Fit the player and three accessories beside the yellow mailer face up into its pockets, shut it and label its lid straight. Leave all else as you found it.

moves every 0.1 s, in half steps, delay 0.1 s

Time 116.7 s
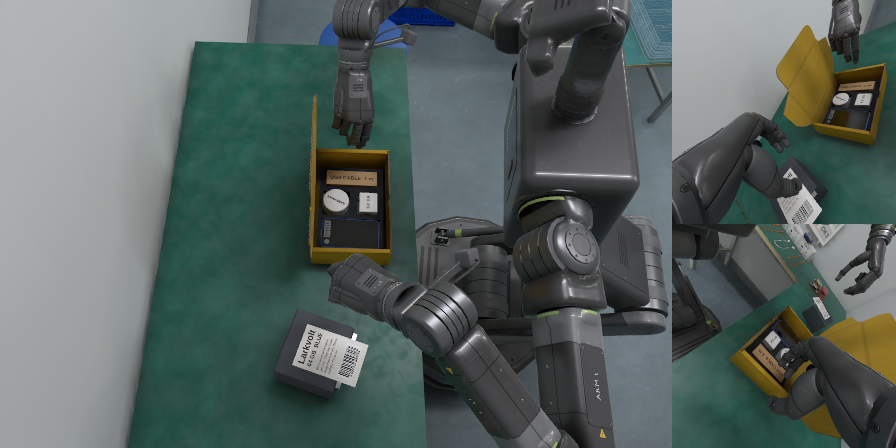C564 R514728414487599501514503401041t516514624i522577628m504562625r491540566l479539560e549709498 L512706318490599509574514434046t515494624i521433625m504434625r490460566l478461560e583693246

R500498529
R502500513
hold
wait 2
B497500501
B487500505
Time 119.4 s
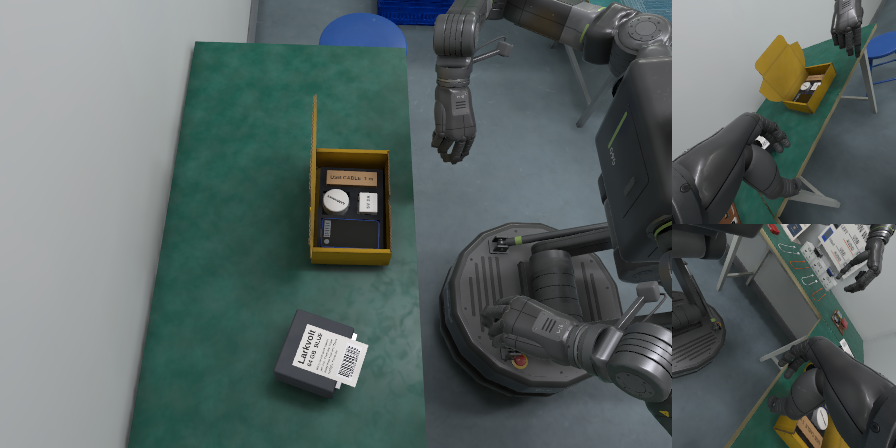C564 R560728401488599500526503403041t516514624i522577628m504562625r491540566l479539560e587709488 L570706303489599508581514444046t515494624i521433625m504434625r490460566l478461560e649693239

R485484501492514502500 L476498509509494500500t500485501
R468470497487528502500 L450500517517488499500t500485500i502498500
R452460496481540502500t500502500i500499500 L430502524523482498500t500498500i500501500m501500500
R440450495478548504500 L410504529530478497500t501496499i500503499m500503499r500500498l500500499
R437446497473554504500 L398504533534476497500t500499500i500499500m499500500r500500499l501500500
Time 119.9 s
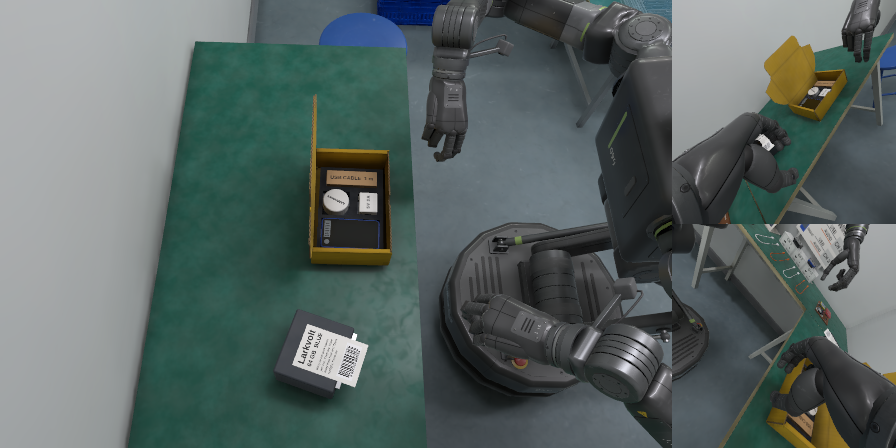C564 R552722400485599493504493400036t515521624i524572625m506572625r491540566l479539560e589708489 L559706307489597520587519454035t515481624i523431625m507431625r490460566l478461559e640690239

R436442495473556504500 L394504533537474498500t500493499i500501500m500501500
R436444495473556504500 L395504534537472498500t501489498i500504499m500503499r500500497l500500498
R435442493474556506500 L395504534537472498500t500499500i500499500m500499500r500500501l500500501
R438442494472556507500 L395504534537474498500t500502501l500500501e428490516
R439442493474556506500 L396506533535474499500m500497501r500500502
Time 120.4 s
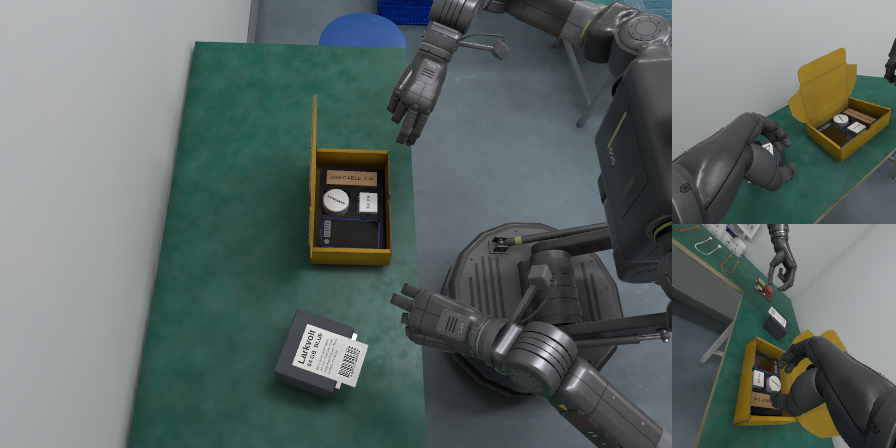C564 R535708398476595480459471414036t515521624i524572625m506572625r491540566l479539560e588705489 L532708316485587546595526481027t515474623i524432625m506432624r490460565l479461559e621687242

R440442491474556506500 L396504533535472499500
R440440491474556506500 L397506535537472498500
R440442491473556504500 L399504534537472498500
R438442491473556504500 L404504532535474499500
R438446490473556504500 L416502529530478499500
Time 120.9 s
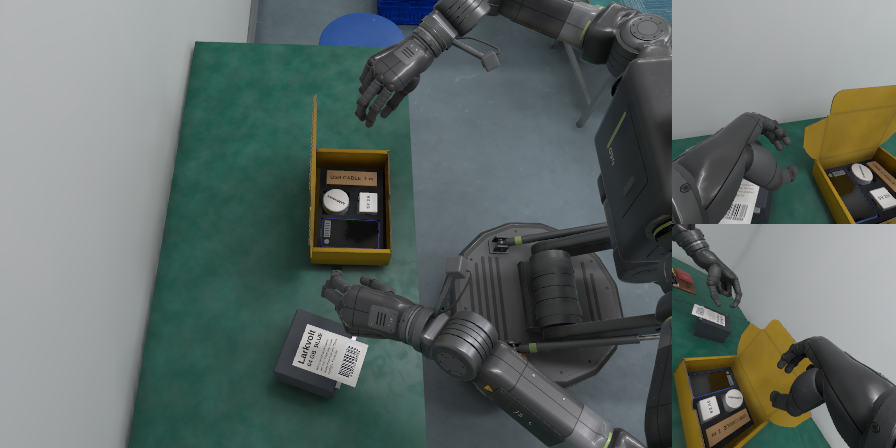C564 R518693396461588474426453451036t515521624i524572625m506572625r491540566l479539560e581702481 L505709325474570566596525511031t515476624i524430625m506430625r490460566l479461560e603689250

R435452489474556506500 L439502520522484501500e454510528
R432458488474556506500e459486433 L460498514513488500500
R433470490476552505500e464488433 L483496506
R438478491478548504500e470490437 L497494504503498501500
R454490495484536503500
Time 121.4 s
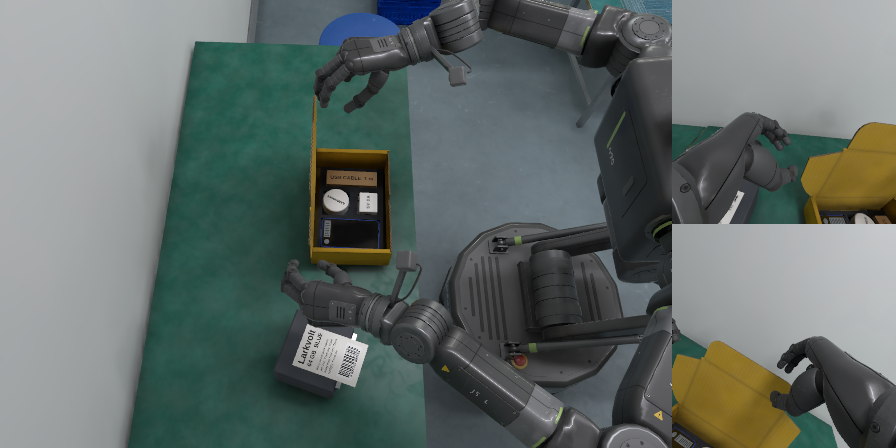C564 R501683393446581477416445500036t515521624i524572625m506572625r491540566l479539560e571699465 L493709329468561572595522524031t515476624i524430625m506430625r490460566l479461560e596690254

R468492497490524502500
R486498502496512502500
R496498502
hold
hold
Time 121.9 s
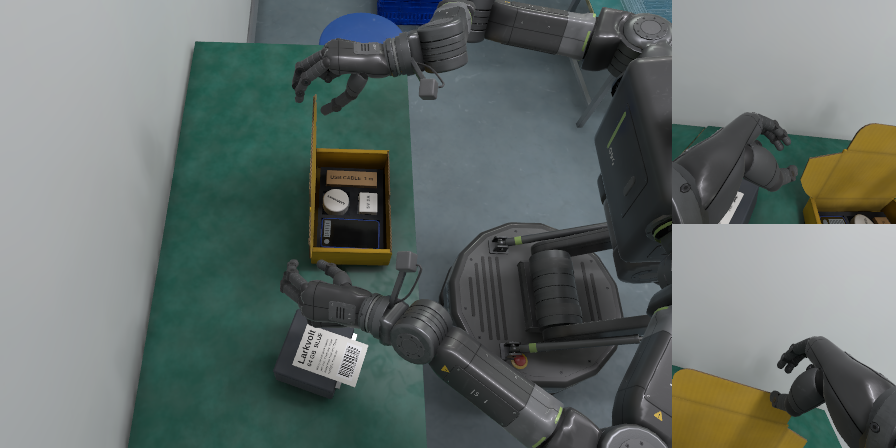C564 R494682392442579480419444516036t515521624i524572625m506572625r491540566l479539560e569699461 L493709329467560573595522524031t515476624i524430625m506430625r490460566l479461560e596690254

hold
R503504501t500505500i500495500m500495500
R502510499
R503522496498500501500t500505500i500495500m500495500
R504530494t500504500i500495500m500495500
R505534491t500504500i500495500m500495500
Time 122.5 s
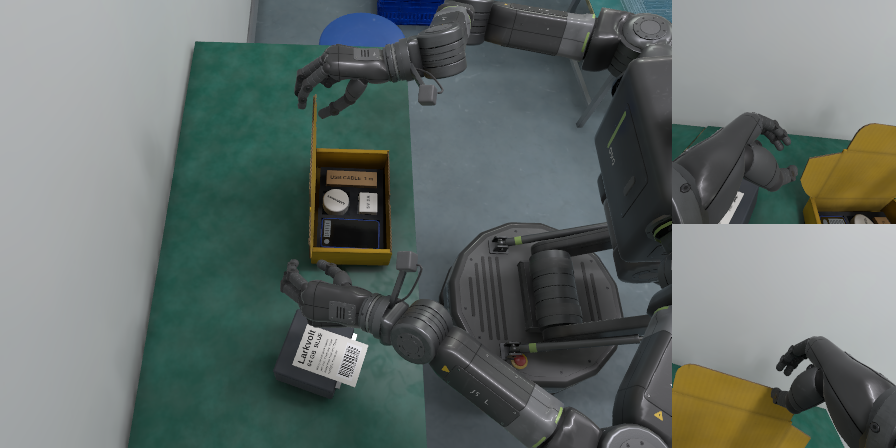C564 R495686391442579480419444516023t515527624i524565626m506566625r491540566l479539560e570702461 L493710329467560573595522524031t515476624i524430625m506430625r490460566l479461560e596690254

R503532492t500504500i500495500m500495500
R504526494t500504500i500494500m500495500
R504518498t500504500i500494500m500495500
Rt500504500i500494500m500495500
Rt500504500i500494500m500495500
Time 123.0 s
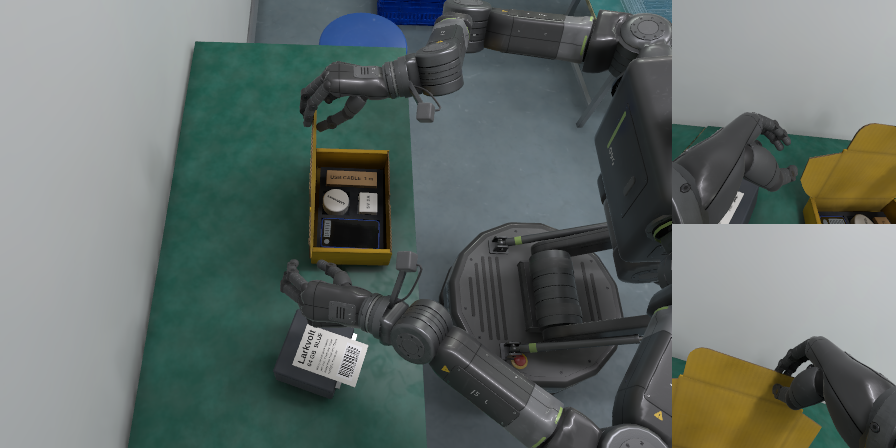C564 R495692389442579480419444516009t515534624i524557626m506558625r491540566l479539560e570706460 L493710329467560573595522524031t515476624i524430625m506430625r490460566l479461560e596690254

Rt500504500i500494500m500495500
R503498501t500505500i500498499m500495500
R505500502501500506500t500505499i499495498m500498499r500500499
R510502502500500513500t501513495i498492496m499496497r500500497l500500498
R516504501500502529500t502521491i497488495m499492494l501500497e511528519
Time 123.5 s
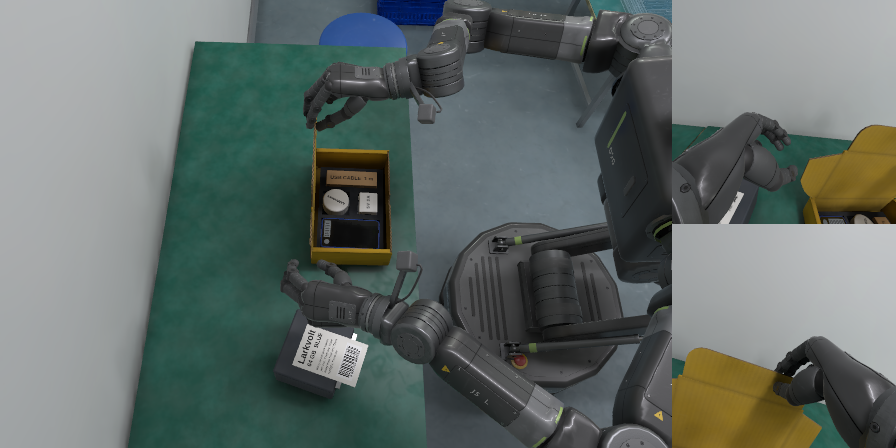C564 R495692389439576480421441516002t515537624i524553626m506553625r491540565l479539559e571707461 L493710329467560573595522524031t515476624i524430625m506430625r490460566l479461560e596690254

R523506502500502542500t502521491i497488495m499491495r500500497e518540525
R528510502501502553500t503521491m500491495r500500497l501501497e525556526
R532512503500500560500i496488495e533564522
R532518503502500561500i496487495r499500497l500500498e536568520
R534522502504498560500t502520492i496485494r499500497l500500498e538564520
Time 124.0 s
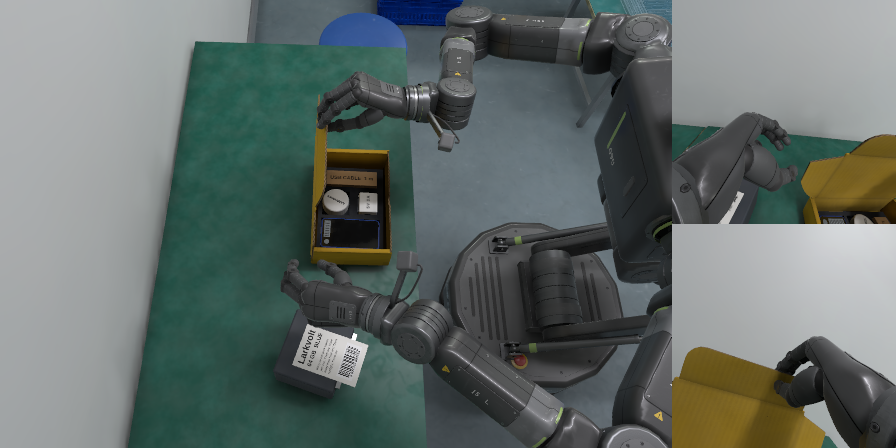C564 R501694389412543481453413517001t516538623i524556626m508554625r490540561l479540555e577720467 L493709329467560573595522524031t515476624i524430625m506430625r490460566l479461560e596690254

R532530503506496555500e538558520
R529536502510492549500i496482493m498490495r500501497l500501498e537548522
R523544502515492541500e533536522
R519550502520492537500e528524522
R510550502521494530500t501517493i496486494m498489494r500501499l500501498
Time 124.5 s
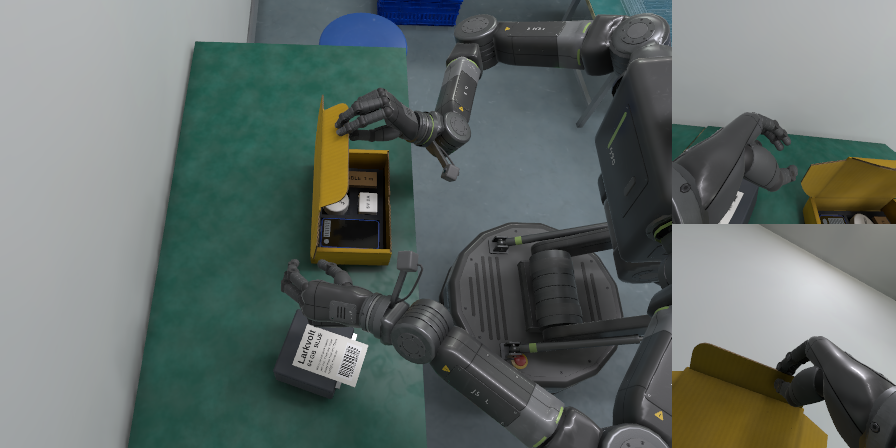C564 R508700389403507477491401506000t516540623i524552626m507553625r490541557l478541552e585730472 L493710329467560573595522524031t515476624i524430625m506430625r490460566l479461560e596690254

R504552503523498525500
R496548502523502520500
R492542502520504515500m500491496r500502499
R490530502513504509500
R492522502509504505500t502520492i496488495
